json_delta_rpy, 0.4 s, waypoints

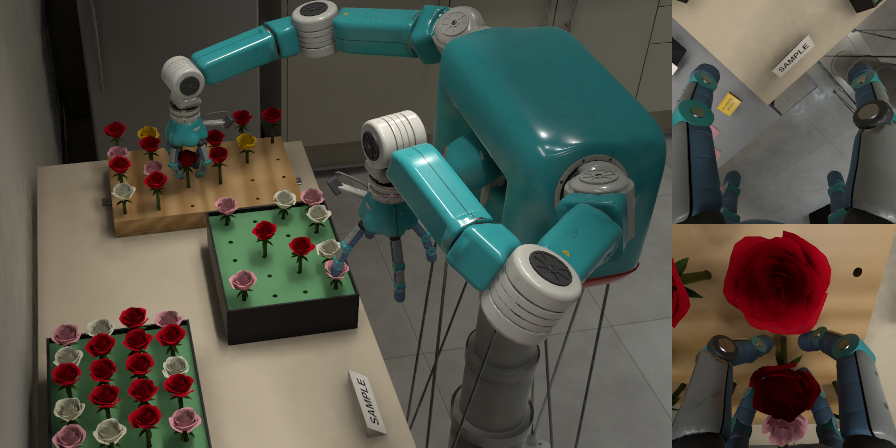R 547 -452 47, 1 1 -100, 74 67 1, 32, tips 0 -22 123, 25 0 123, 0 23 123, -23 0 123. L 350 227 305, 0 0 -100, 0 -100 0, 126, tips 0 73 123, 73 0 123, 0 -73 123, -73 0 123. Base. Camera 752 1315 1259, -23 -76 -61, -96 26 3

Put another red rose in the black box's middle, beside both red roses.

{"right": {"position": {"x": -0.5, "y": 0.0, "z": -5.9}, "grip": 0.14, "thumb": {"thumb_x": 0.0, "thumb_y": 8.0, "thumb_z": 0.0}, "index": {"index_x": -6.2, "index_y": 0.0, "index_z": 0.0}, "middle": {"middle_x": 0.0, "middle_y": -7.7, "middle_z": 0.0}, "ring": {"ring_x": 7.7, "ring_y": 0.0, "ring_z": 0.0}}, "left": {"position": {"x": -0.1, "y": 0.1, "z": 0.0}}}
